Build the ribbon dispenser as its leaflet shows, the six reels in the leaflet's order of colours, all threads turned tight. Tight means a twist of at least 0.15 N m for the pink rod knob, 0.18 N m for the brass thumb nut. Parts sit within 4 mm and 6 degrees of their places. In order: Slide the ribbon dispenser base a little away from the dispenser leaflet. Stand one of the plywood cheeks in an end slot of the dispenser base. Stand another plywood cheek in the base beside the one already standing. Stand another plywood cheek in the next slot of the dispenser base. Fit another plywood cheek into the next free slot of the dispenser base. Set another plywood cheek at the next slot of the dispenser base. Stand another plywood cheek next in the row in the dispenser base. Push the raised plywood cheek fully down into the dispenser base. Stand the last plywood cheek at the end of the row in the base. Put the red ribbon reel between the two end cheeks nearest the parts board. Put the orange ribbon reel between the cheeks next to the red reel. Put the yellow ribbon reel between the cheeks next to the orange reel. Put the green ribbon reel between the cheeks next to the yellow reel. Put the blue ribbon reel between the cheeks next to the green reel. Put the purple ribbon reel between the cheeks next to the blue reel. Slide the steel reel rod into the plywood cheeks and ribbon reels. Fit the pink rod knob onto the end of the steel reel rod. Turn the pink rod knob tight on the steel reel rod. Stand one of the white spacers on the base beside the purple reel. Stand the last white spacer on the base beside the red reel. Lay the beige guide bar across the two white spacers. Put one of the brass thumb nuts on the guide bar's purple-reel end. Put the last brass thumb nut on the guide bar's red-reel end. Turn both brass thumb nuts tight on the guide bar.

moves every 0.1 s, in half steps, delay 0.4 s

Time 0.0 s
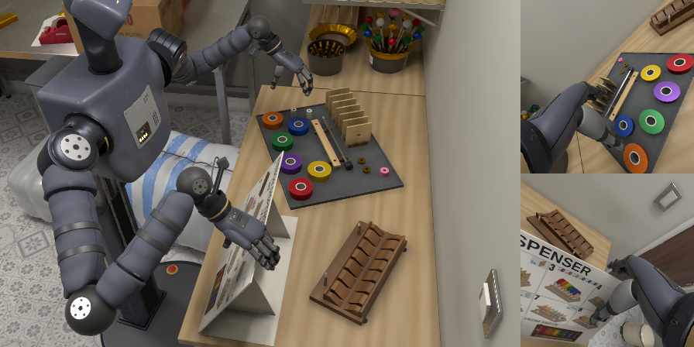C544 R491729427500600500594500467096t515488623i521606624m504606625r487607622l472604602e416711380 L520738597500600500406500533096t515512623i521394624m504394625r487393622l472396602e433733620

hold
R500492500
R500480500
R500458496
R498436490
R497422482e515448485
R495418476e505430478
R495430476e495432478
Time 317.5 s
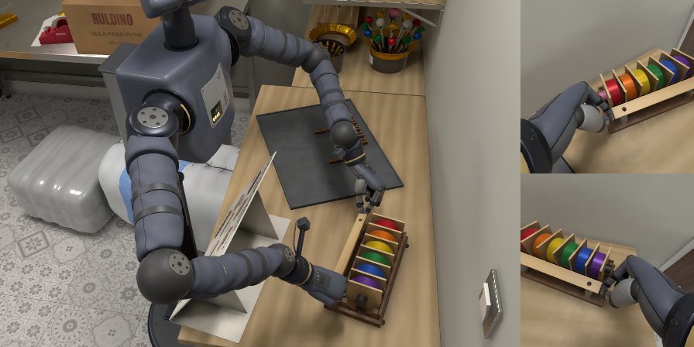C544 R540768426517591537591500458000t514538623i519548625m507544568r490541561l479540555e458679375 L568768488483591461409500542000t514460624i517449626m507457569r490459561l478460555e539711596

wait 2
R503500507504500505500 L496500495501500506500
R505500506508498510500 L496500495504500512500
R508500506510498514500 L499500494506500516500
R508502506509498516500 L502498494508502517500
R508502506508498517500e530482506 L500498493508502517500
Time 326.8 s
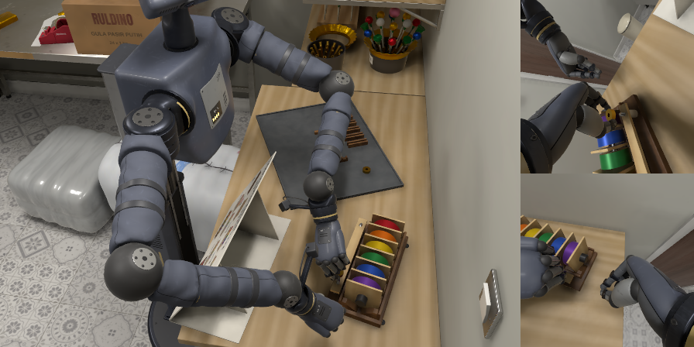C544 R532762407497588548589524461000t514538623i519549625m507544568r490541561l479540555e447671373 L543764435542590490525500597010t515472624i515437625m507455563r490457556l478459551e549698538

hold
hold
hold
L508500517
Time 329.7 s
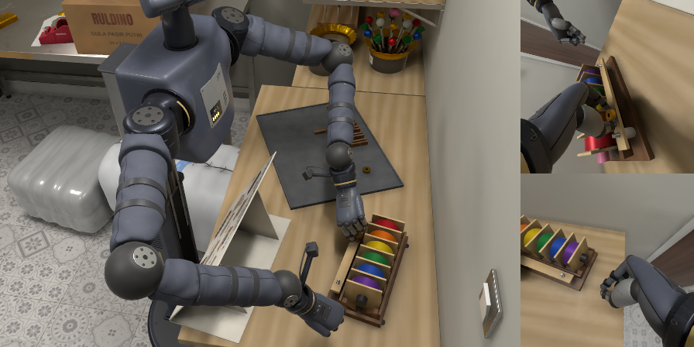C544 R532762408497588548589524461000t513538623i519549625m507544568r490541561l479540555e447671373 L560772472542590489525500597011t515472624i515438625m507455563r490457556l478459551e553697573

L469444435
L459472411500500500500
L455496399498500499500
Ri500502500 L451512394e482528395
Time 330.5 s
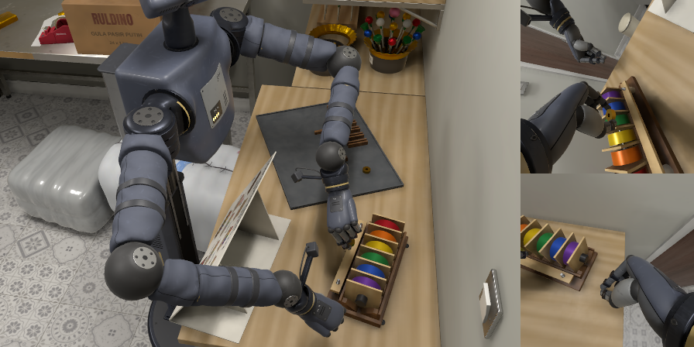C544 R532762407497588548589524461000t513538623i519548625m507544568r490541561l479540555e447671373 L550756450542590489525501597011t515472624i515437625m507455563r490457556l478459551e556691556

Ri500502500 L496536495e487524491
Ri500502500 L499520502e494512501
Ri500502500
Ri500502500
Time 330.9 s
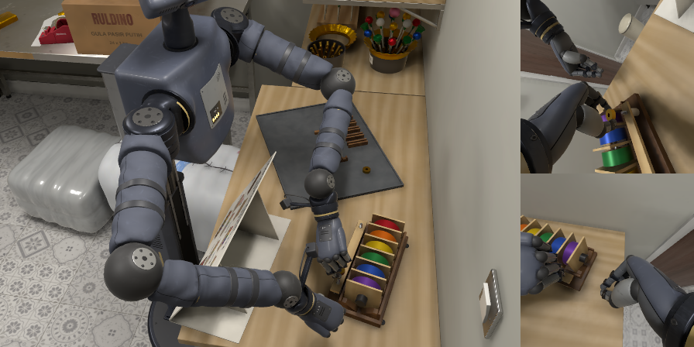C544 R532762407497588548589524461000t513538623i519548625m507544568r490541561l479540555e447671373 L543763435543590489525501597010t515472624i515437625m507455563r490457556l478459551e550697539

hold
hold
hold
hold
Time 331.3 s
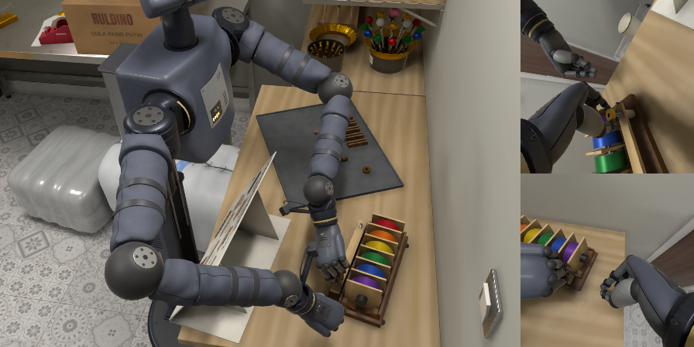C544 R532762408497588548589524461000t513538623i519548625m507544568r490541561l479540555e447671373 L543767435543590488525501597010t515472624i515437625m507455563r490457556l478459551e548700538

L503504499
L503508499
L501508498
L500508500
L500506500
L500504500500498500500
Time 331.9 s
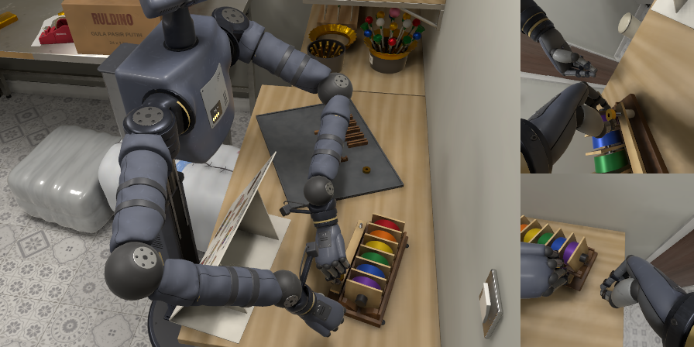C544 R532762408497588548589524461000t513538623i519548625m507544568r490541561l479540555e447671373 L543768435543590488525501597010t515472624i515437625m507455563r490457556l478459551e548700538

hold
L500500500
hold
hold
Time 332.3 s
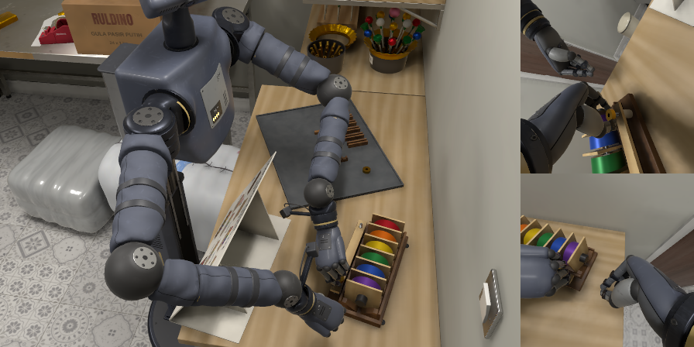C544 R532762408497588548589524461000t513538623i519548625m507544568r490541561l479540555e447671373 L543769435543590488525501597010t515472624i515437625m507455563r490457556l478459551e548701538

hold
L500504500
L500508500
L500510500
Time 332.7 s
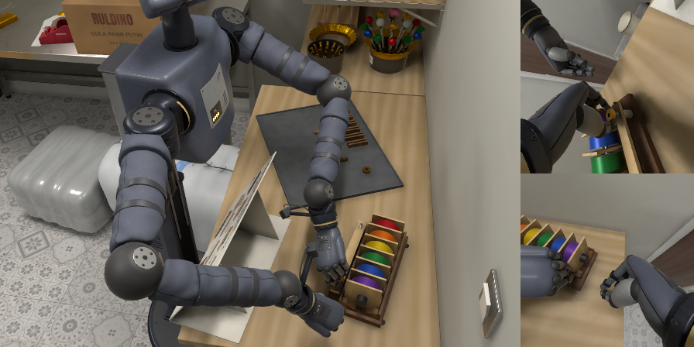C544 R532762408497588548589524461000t513538623i519548625m507544568r490541561l479540555e447671373 L543769435543590489524501597010t515472624i515437625m507455563r490457556l478459551e547702538

L499508502500504500500
L499506502500516500500
L501504503500530500500
L501504503500538500500
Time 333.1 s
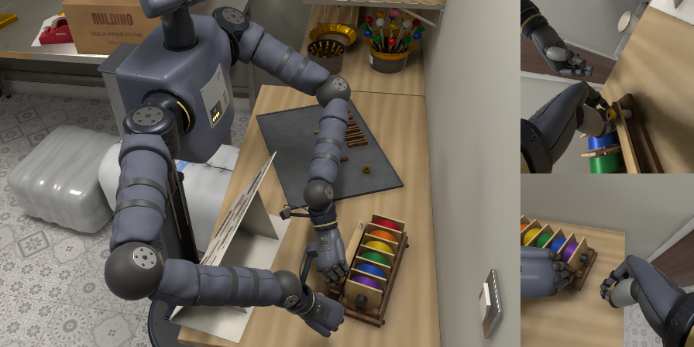C544 R532762408497588548589524461000t513538623i519548625m507544568r490541561l479540555e447671373 L543770435543590489524501597010t515472624i515437625m507455563r490457556l478459551e547702538

L501504503502538501500
L501502503502530501500
L502502501500522500500t500489497i502511497
Lt500496499i501504499
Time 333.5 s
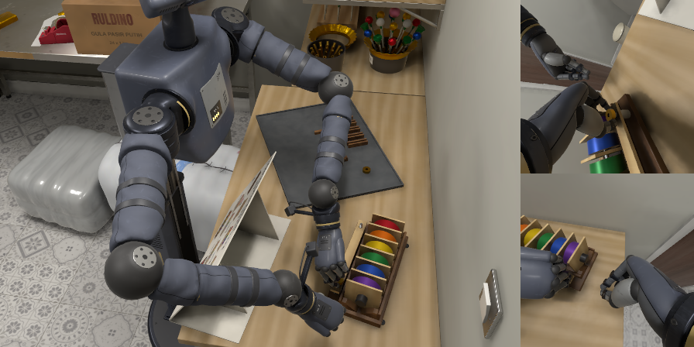C544 R532762408497588548589524461000t513538623i519548625m507544568r490541561l479540555e447671373 L543771435541589482538501592010t515472624i515437625m507455563r490457556l478459551e549699538

L500500500t500501500i500499500
Lt500502500i500498500
L500500500500498500500t500503500i500497500
L497500501502486501500t500504500i500496500
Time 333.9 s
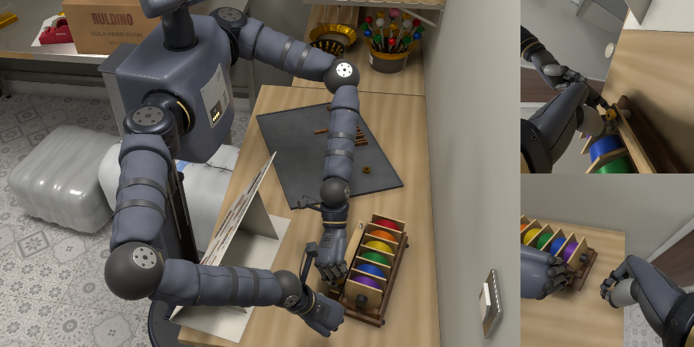C544 R532762408497588548589524461000t513538623i519548625m507544568r490541561l479540555e447671373 L543771435537589474556501583011t515472624i515437625m507455563r490457556l478459551e551688534

L497500501502470501500i500495500m500501505r500502504l500500503
L497500498500446500500t500501500m500502507r500501504l500501503
Ri500502500 L501498496500426500500m500502508r500502507l501502506
L502496494500418500500m499500506r500500504
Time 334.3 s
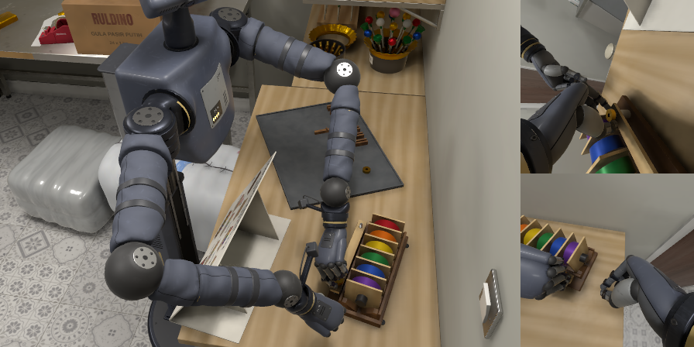C544 R532762408497588548589524461000t513538623i519548625m507544568r490541561l479540555e447671373 L543771435537589475555500584015t515475624i515435626m507455563r490457556l478459551e551687534

L502494494499420497500m499499505r500500504l500500503e442570468
Ri500503500 L501488496499442497500m500500502r500500502l500500502e454550471
L498474499501472498500i500499500m500499502r500500502e480518486
L503452509t500503500i500496500e509490504
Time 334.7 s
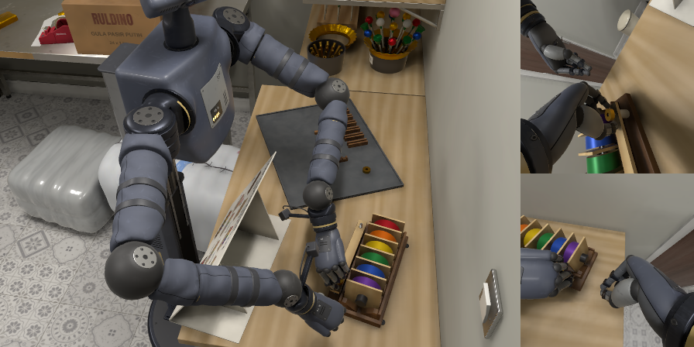C544 R532762408497588548589524461000t513538623i519548625m507544568r490541561l479540555e447671373 L543771435543590493515500599018t515477624i515430626m507458570r490459561l478460556e546704538

L509430526500498500500r500501501l501500501e528474519
Ri500502500 L519428557500496500500t500503500r500501501e539472549
L528436590500494500500e542476580
L536448614500494500500r500500501e541478603
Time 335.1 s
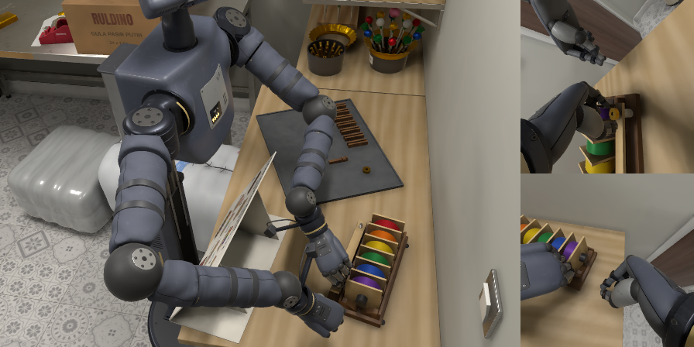C544 R532762407497588548589524461000t513538623i519549625m507544568r490541561l479540555e447671373 L543767435543590509481500598019t515477624i515429626m506457574r490459564l478461559e538714533

L539452624500492500500e534476613
L539456626502492501500e525474616
L541462625502492501500e515470619
L541474625503492499500e503470626
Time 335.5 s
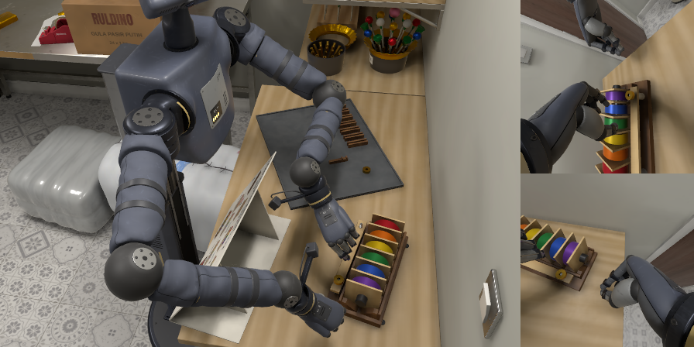C544 R532762407497588548589524461000t513538623i519549625m507544568r490541561l479540555e447671373 L548753449543590509478501598024t515480624i515426626m506456574r490460566l479461559e545709543

L539486626503492499500e489470629
L540502629502492501500e474474633
L540516629500492500500e461474631
Ri500502500 L539532626500490500500e451476621
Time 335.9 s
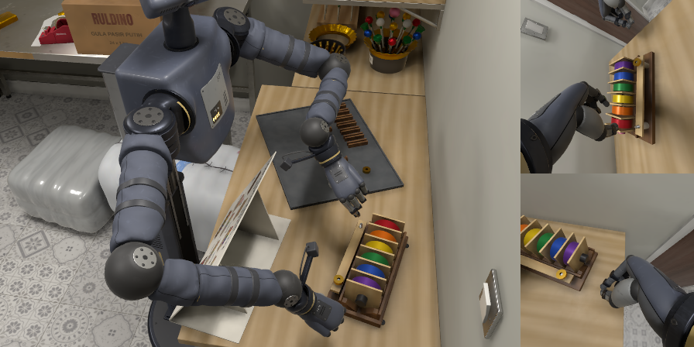C544 R532762408497588548589524461000t513538623i519549625m507544568r490541561l479540555e447671373 L556744476542590511472501596024t515480624i515426626m506456574r490460566l479461559e551703568

L538544621500490500500e444476610
L536554617502492501500
Ri500502500 L537560615502494501500
Ri500502500 L537566613500494500500
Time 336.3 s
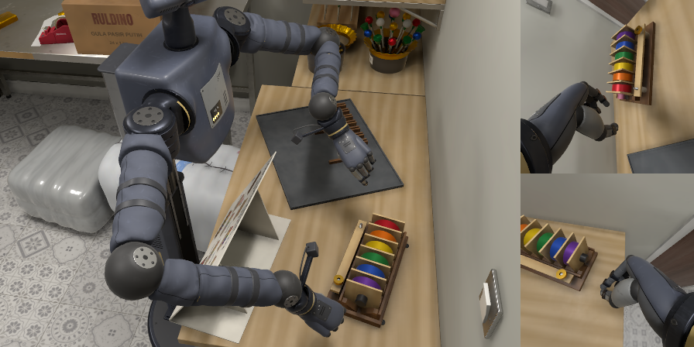C544 R532762408497588548589524461000t513538623i519549625m507544568r490541561l479540555e447671373 L565745503542590514467501594024t515480624i515426626m506456574r490460566l479461559e546698596

Ri500502500 L535568611500492500500
Ri500502500 L531568596500492500500
Ri500502500 L524570575
Ri500502500 L514566546500498500500
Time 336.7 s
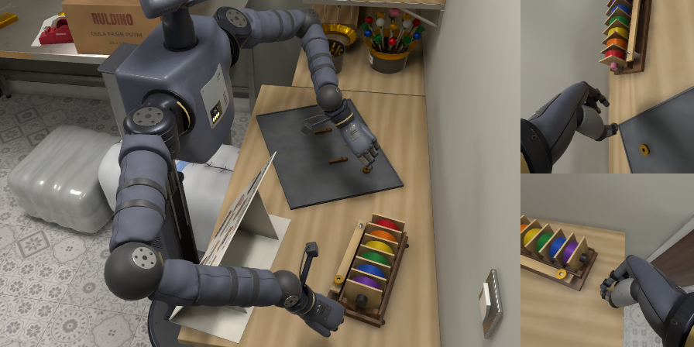C544 R532762408497588548589524461000t513538623i519549625m507544568r490541561l479540555e447671373 L573757528541590517461500592024t515480624i515426626m506456574r490460566l479461559e533693617

Ri500502500 L507556522500498500500
Ri500502500 L503538507
Ri500502500 L502518501
Ri500502500 L500504500
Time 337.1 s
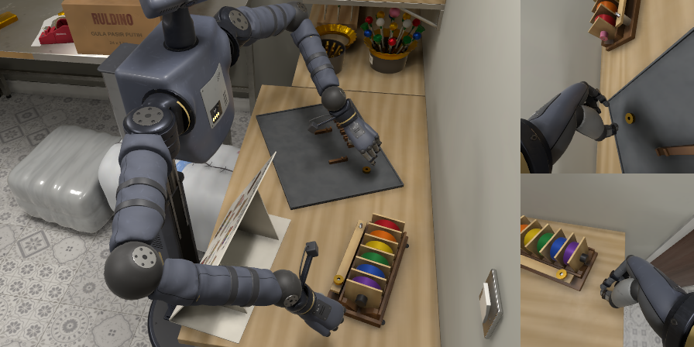C544 R532762408497588548589524461000t513538623i519549625m507544568r490541561l479540555e447671373 L579772547540590518457500591024t515480624i515426626m506456574r490460566l479461559e524690626

Ri500502500
Ri500502500
Ri500502500
Ri500502500
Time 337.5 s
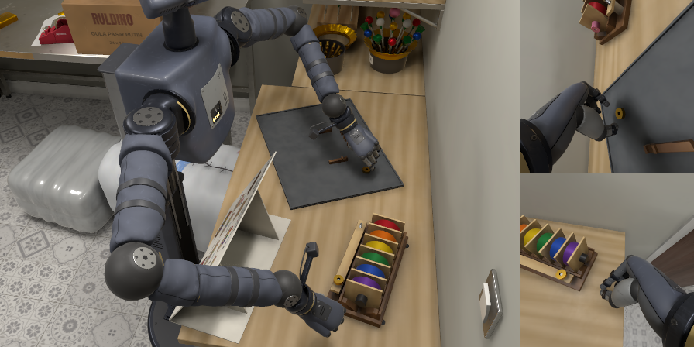C544 R532762408497588548589524461000t513538623i519549625m507544568r490541561l479540555e447671373 L580778549540590519457500590024t515480624i515426626m506456574r490460566l479461559e523694626

Ri500502500
Ri500502500
Ri500502500 L500506500
Ri500502500 L498520499t500499500i500501500e506506492
Ri500502500 L497530498t500495500i500505500
Ri500502500 L498530499
Ri500502500 L499522502t500495500i500505500
Ri500502500 L500510500t500496500i500506500
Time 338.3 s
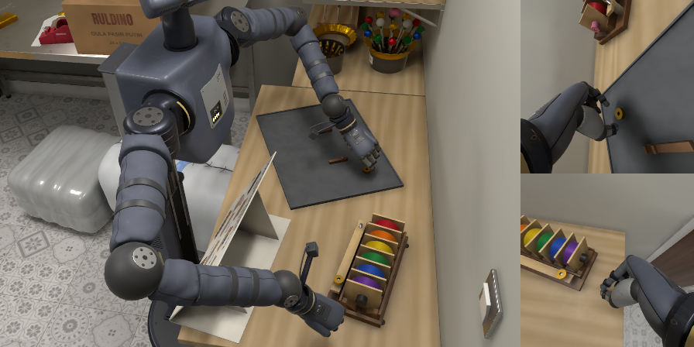C544 R532762408497588548589524461000t513538623i519549625m507544568r490541561l479540555e447671373 L579779549540590519457500590024t515480624i515426626m506456574r490460566l479461559e523694625

Ri500502500 Lt500496500
Ri500502500 Lt500496500i500506500
Ri500502500 Lt500496500i500506500
Ri500502500 Lt500498499i500503499
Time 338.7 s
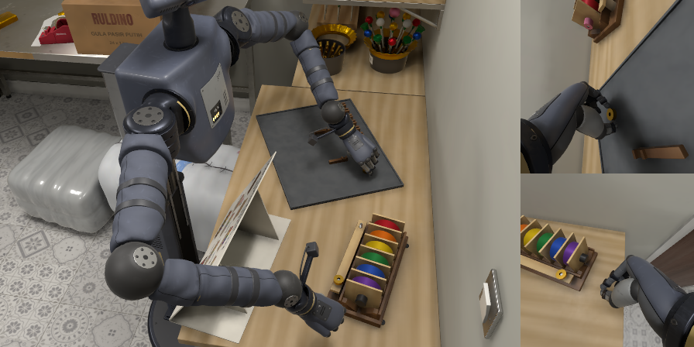C544 R532762408497588548589524461000t513538623i519549625m507544568r490541561l479540555e447671373 L579785549540590519457500590017t515475624i516431626m506456574r490460566l479461559e524697624

Ri500502500 Lt500493498i501508497m500500499r500500499l500500499
Ri500502500 Lt501487496i502512496m500500497r500500497l500500497
Ri500502500 L499490502t501485496i502513496
Ri500502500 L500474500t501485496m500500497r500500497
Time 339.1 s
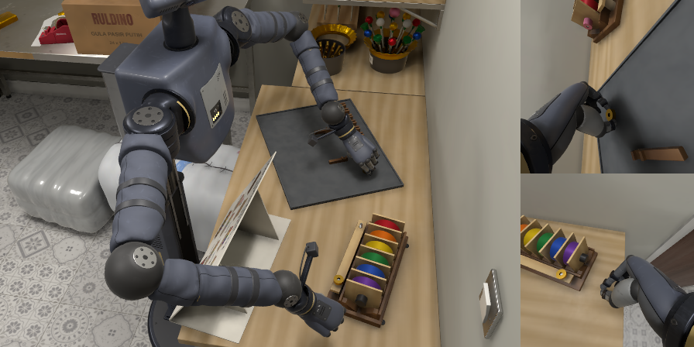C544 R532762408497588548589524461000t513538623i519549625m507544568r490541561l479540555e447671373 L579785549540590519457500590011t515472625i515436626m506456574r490460566l479461559e524697623

Ri500502500 L497454486500504500500i501513496m500500497r500500497l501499498
L491438467500508500500m500500497l501499498
L484442438502514501500t502486496m500500497r500500497l501499498
L478460405502520501500i502513496m500500497r500500497l500500498
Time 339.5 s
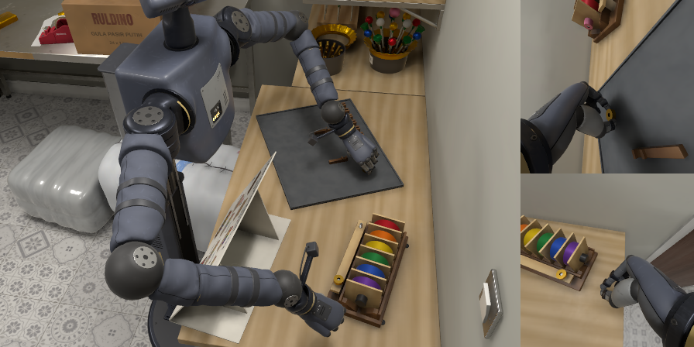C544 R532762408497588548589524461000t513538623i519549625m507544568r490541561l479540555e447671373 L579784549540590519457500590010t515471624i516437625m506456572r490460563l479460557e524697624

L474474385500524500500
L473480380500526500500m500500497r500499497l500500498e552522439
L472480381500528500500e553518430
L472480381500528500500m500500497l500499498e552516424
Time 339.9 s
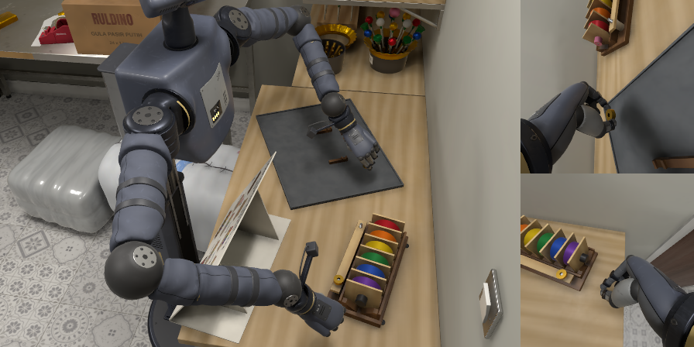C544 R532762408497588548589524461000t513538623i519549625m507544568r490541561l479540555e447671373 L577772539541590516464500593010t515471624i515437625m506456568r490460560l479459554e526693624

L472480381500526500500e549516417
L472480381500526500500m500499498r500499499e545512412
L473482387500526500500e540508413
L476488397500524500500e533504416
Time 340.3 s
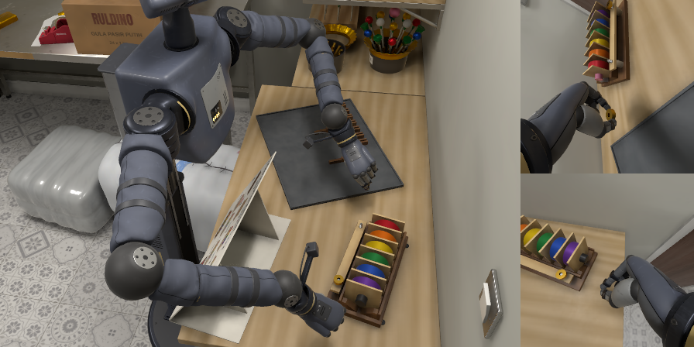C544 R532762408497588548589524461000t513538623i519549625m507544568r490541561l479540555e447671373 L571768514543590508483499599010t515471624i515437625m507456565r490459557l479459552e537698611

L483500425497516501500e521504437
L492514463497508501500e507510466
L497518491
L497510501
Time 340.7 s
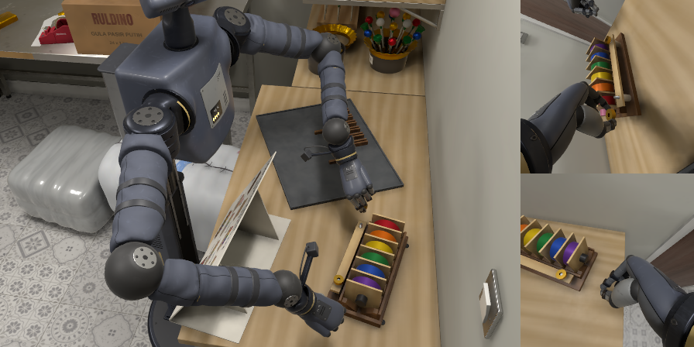C544 R532762407497588548589524461000t513538623i519549625m507544568r490541561l479540555e447671373 L565764489544590500502499600010t515471624i515437625m507455563r490458556l478459551e546700592

hold
hold
hold
hold
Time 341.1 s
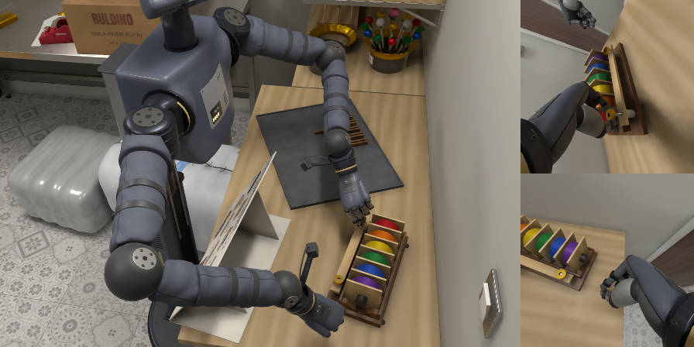C544 R532762408497588548589524461000t513538623i519549625m507544568r490541561l479540555e447671373 L564766481544590497507500600010t515471624i515437625m507455563r490458556l478459551e549702583

hold
hold
L501502498
L501508498
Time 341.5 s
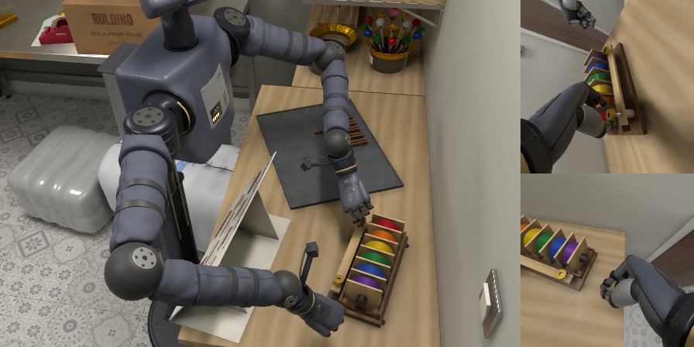C544 R532762407497588548589524461000t513538623i519549625m507544568r490541561l479540555e447671373 L563767481544590497507500600010t515471624i515437625m507455563r490458556l478459551e549702584

L501510498
L500508500
L500506500
L500504500
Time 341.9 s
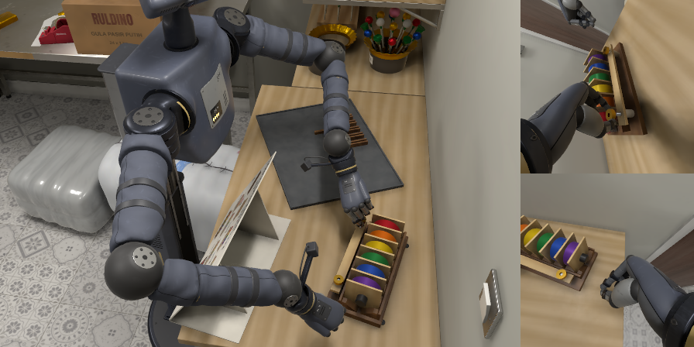C544 R532762408497588548589524461000t513538623i519549625m507544568r490541561l479540555e447671373 L564767481544590497507500600010t515471624i515437625m507455563r490458556l478459551e549702583

L500502500
hold
hold
hold
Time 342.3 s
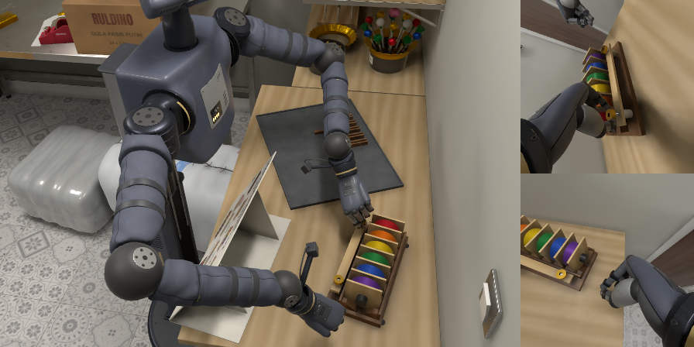C544 R532762408497588548589524461000t513538623i519549625m507544568r490541561l479540555e447671373 L564769481544590497507500600010t515471624i515437625m507455563r490458556l478459551e548703583

hold
L499496502
L497492501
L497494501
Ri500501500 L497500501
L499504502
L499506502
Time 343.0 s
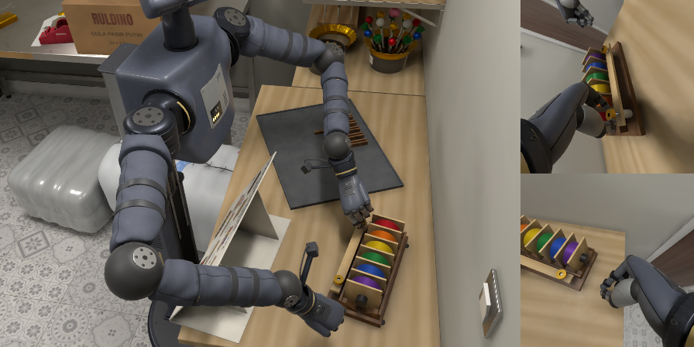C544 R532762408497588548589524461000t513538623i519549625m507544568r490541561l479540555e447671373 L564769481544590497507500600010t515471624i515437625m507455563r490458556l478459551e548703583

hold
hold
hold
hold
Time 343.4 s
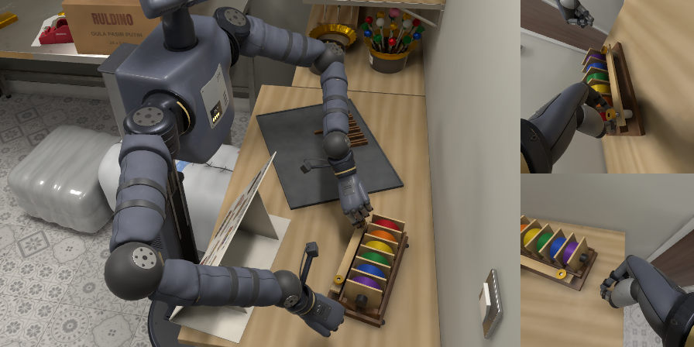C544 R532762408497588548589524461000t513538623i519548625m507544568r490541561l479540555e447671373 L563769481544590497507500600010t515471624i515437625m507455563r490458556l478459551e548703583

Ri500502500
hold
hold
L503498499
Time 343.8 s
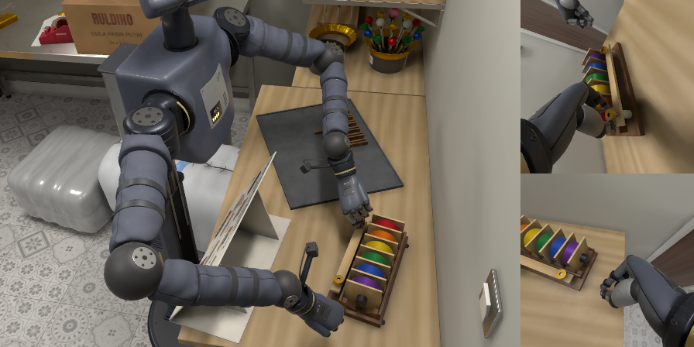C544 R532762408497588548589524461000t513538623i519548625m507544568r490541561l479540555e447671373 L563769481544590497507500600010t515471624i515437625m507455563r490458556l478459551e548704583

L503494499
L503496499
L503500499
L502504501
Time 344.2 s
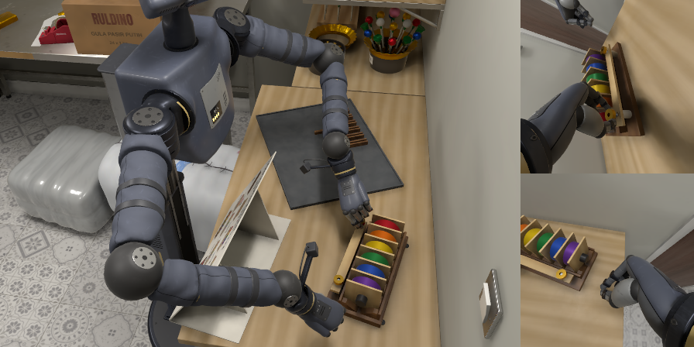C544 R532762408497588548589524461000t513538623i519548625m507544568r490541561l479540555e447671373 L563769481544590497507500600010t515471624i515437625m507455563r490458556l478459551e548704583

L500504500
hold
hold
hold
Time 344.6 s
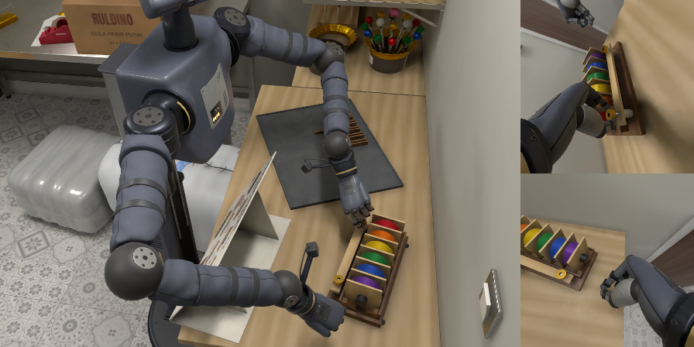C544 R532762408497588548589524461000t513538623i519548625m507544568r490541561l479540555e447671373 L564769481544590497507500600010t515471624i515437625m507455563r490458556l478459551e548703583

L499500502
hold
Ri500502500
hold
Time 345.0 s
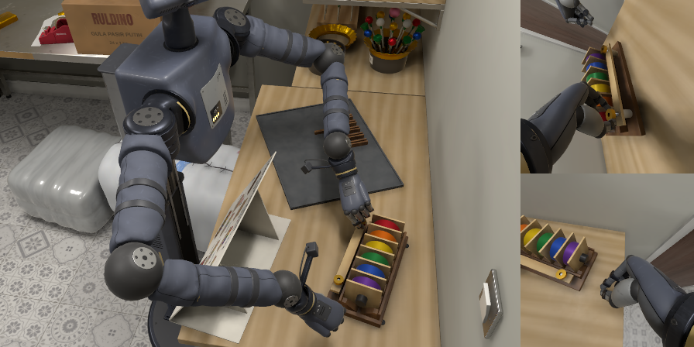C544 R532762408497588548589524461000t513538623i519548625m507544568r490541561l479540555e447671373 L564769481544590497507500600010t515471624i515437625m507455563r490458556l478459551e548704583

hold
L500504500
L500506500
hold
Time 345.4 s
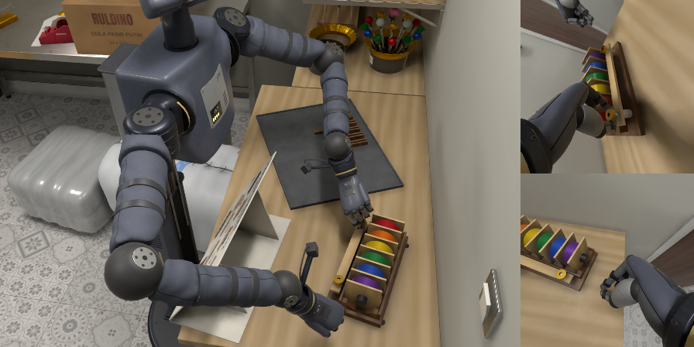C544 R532762407497588548589524461000t513538623i519548625m507544568r490541561l479540555e447671373 L564769481544590497507500600010t515471624i515437625m507455563r490458556l478459551e548704583

hold
hold
hold
hold
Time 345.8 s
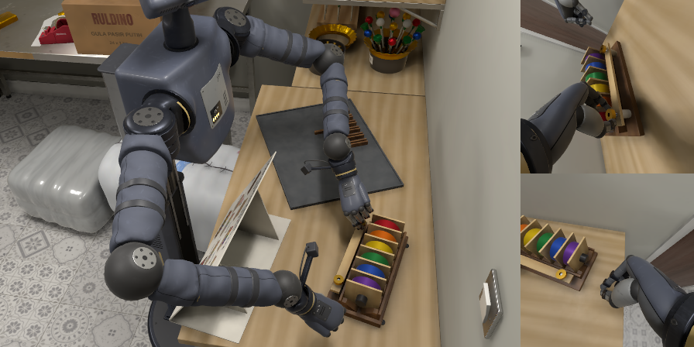C544 R532762408497588548589524461000t513538623i519548625m507544568r490541561l479540555e447671373 L564770481544590497507500600010t515471624i515437625m507455563r490458556l478459551e548704583

Le496506502
Le484524506
Ri500503500 Le475538507
Le471544507
Le469544506
Ri500502500 Le473536504
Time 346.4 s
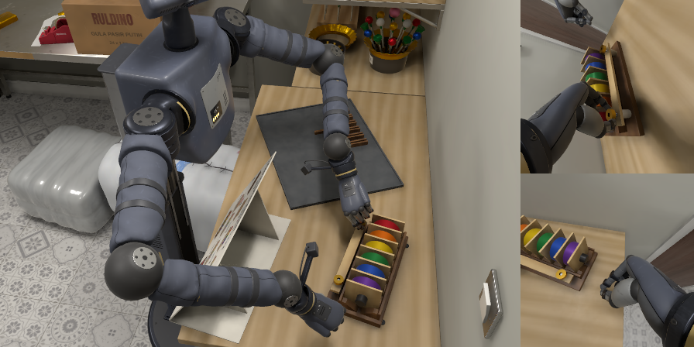C544 R532762408497588548589524461000t513538623i519548625m507544568r490541561l479540555e447671373 L564770481544590497507500600010t515471624i515437625m507455563r490458556l478459551e548705583

Ri500502500
hold
hold
R498494506498494496500t500502499i500503500
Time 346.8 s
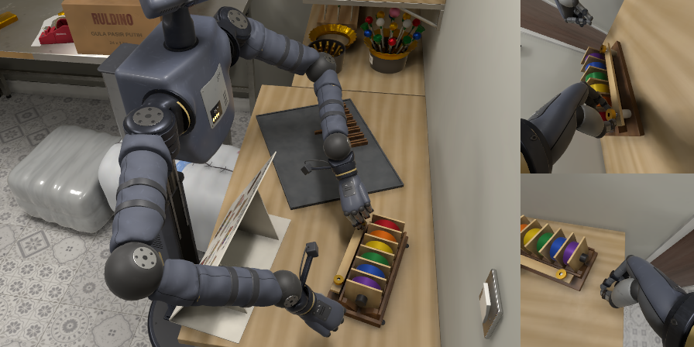C544 R532762408497588548589524461000t513538623i519549625m507544568r490541561l479540555e447671373 L564770481543590497507500600010t515471624i515437625m507455563r490458556l478459551e542713585

R497484512496484492500t500494500i499511502m500499502r500499501l500499501
R492472519492470487500t500484500i498524503m500499505r500498503l500499503
R489464526488458482500t501480500i499523501m500500506r500499505l500498503
R487458533488452479500i498521500
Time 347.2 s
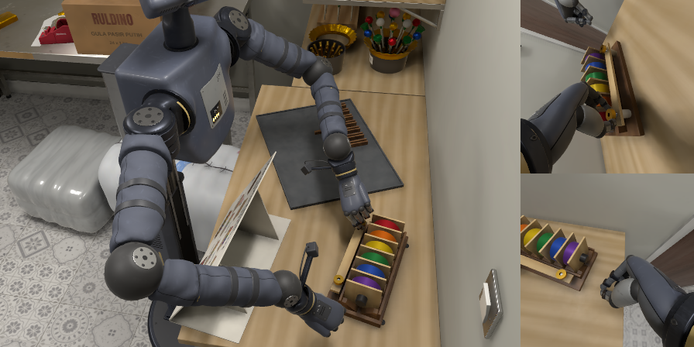C544 R532762408497588548589524461000t513538623i519549625m507544568r490541561l479540555e447671373 L564770481544590497507500600010t515471624i515437625m507455563r490458556l478459551e540715585

R487456533486452478500t500493501i498511498l500500502
R487456533486452478500t500499501i498505499
R487458533486450478500i499500499
R487460533486450478500t501502500i500498499
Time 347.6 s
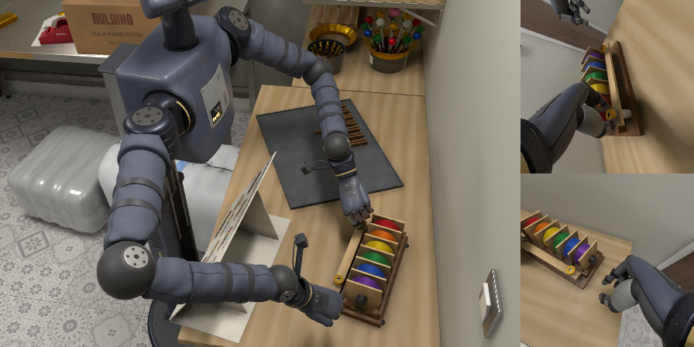C544 R531757411496591542597514479014t514525623i518565629m507543572r490540564l479539558e443670373 L564770481544590497507500600010t515471624i515437625m507455563r490458556l478459551e540715585

R487462533487450477500
R491468530489450478500
R495476528488450479500i499499500
R501484527486450478500t500501500 L500504500
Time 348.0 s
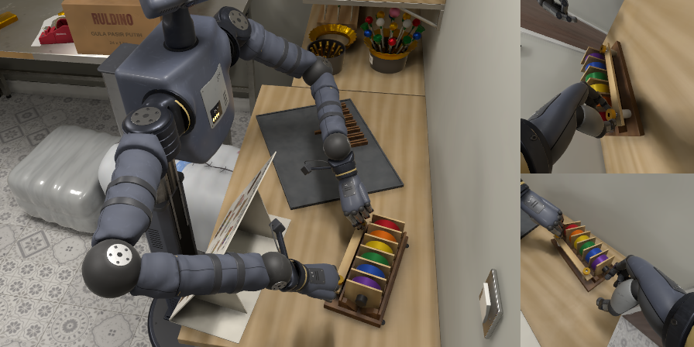C544 R528748418498595531599498514026t514518624i516575626m507544574r490540566l479539560e438669373 L564770481544590497507500600010t515471624i515437625m507455563r490458556l478459551e540715585

R504492527486448478500 L500510500500504500500
R509502523486450478500e531498497 L499508502500520500500
R511510520486450478500 L499502504500538500500
R516518519486450478500 L500502507500548500500
